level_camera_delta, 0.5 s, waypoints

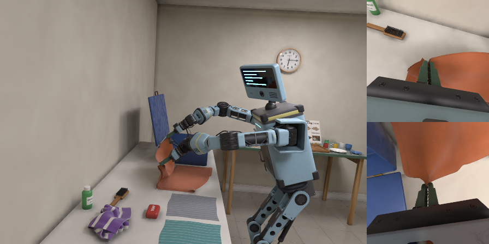R -87 415 1890, -76 64 6, -7 1 -100, 4. L -99 515 1557, -76 65 4, 6 0 100, 4. Base. Camera 662, 1 16 99, 100 -6 0

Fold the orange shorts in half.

R509509499500500500502 L506504500501500499496 B500500500
